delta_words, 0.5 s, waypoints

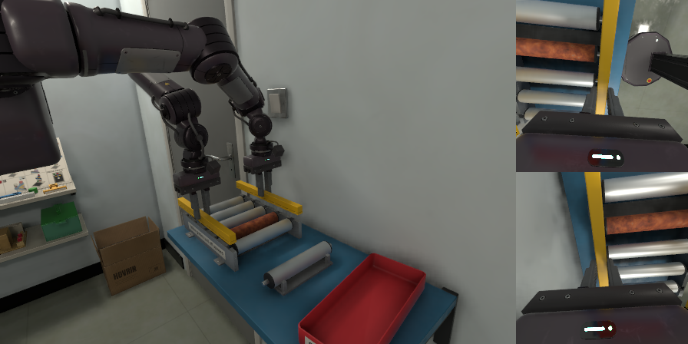R -1 321 814, 0 100 0, -80 0 -60, 18. L -172 320 684, 0 100 0, -80 0 -61, 18. Base. Camera 423, -2 30 95, 100 7 0

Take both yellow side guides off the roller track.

R right 2 up 3 away 1 tipaway 0 close 18 L right 2 up 3 tipaway 0 close 18 B500500500
